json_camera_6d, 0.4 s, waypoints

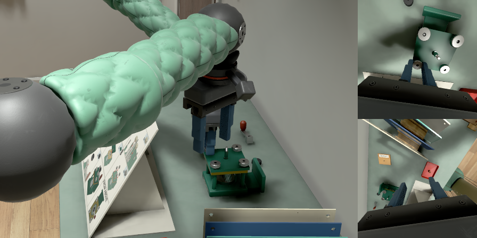R 60 36 1079, -3 88 47, -72 31 -63, 58. L 75 69 1484, -3 89 46, 12 46 -88, 23. Camera 845, 2 -89 -46
{"right": {"position": [0.060, 0.036, 1.079], "rotation": [0.698, 0.350, -0.625, -0.715, 0.309, -0.627], "gripper": 0.058}, "left": {"position": [0.075, 0.069, 1.484], "rotation": [0.992, -0.034, 0.118, 0.120, 0.463, -0.878], "gripper": 0.023}}

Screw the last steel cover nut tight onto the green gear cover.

{"right": {"position": [0.060, 0.037, 1.079], "rotation": [0.698, 0.349, -0.625, -0.715, 0.309, -0.627], "gripper": 0.058}, "left": {"position": [0.076, 0.069, 1.484], "rotation": [0.998, 0.041, -0.037, -0.052, 0.462, -0.885], "gripper": 0.018}}
